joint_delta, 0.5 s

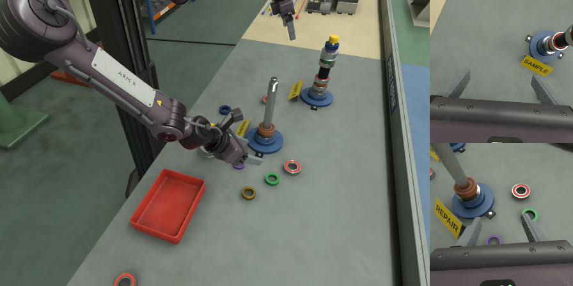R joints 49 54 -109 85 9 7 -122, 467 -171 895, 46 61 -65, 80 -60 0, 71. L joints -18 -1 9 122 49 -83 -28, 379 363 1021, 30 17 -94, 50 -87 0, 110. Torso joints 945. Base. Camera 648 -691 1477, -35 61 -71, 88 48 -1

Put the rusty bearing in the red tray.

R504447494596503355497500 L501499501499499501499500 B500500500
